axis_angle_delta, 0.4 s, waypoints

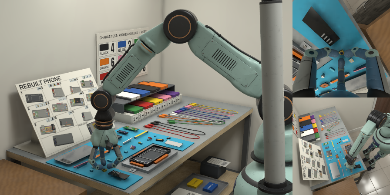R 491 204 13, 0 0 -100, 94 33 0, 16, tips 0 -16 133, 14 8 133, -14 8 132. Base. Camera -320 1192 614, 53 -81 -26, -84 -55 1

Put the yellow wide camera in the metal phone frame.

position: 0.0 0.0 -0.9; rotation: 0.28 -0.92 0.27 0.1; gripper: 1.7; thumb: 0.0 0.0 0.0; index: 0.0 0.0 0.0; middle: 0.0 0.0 0.0
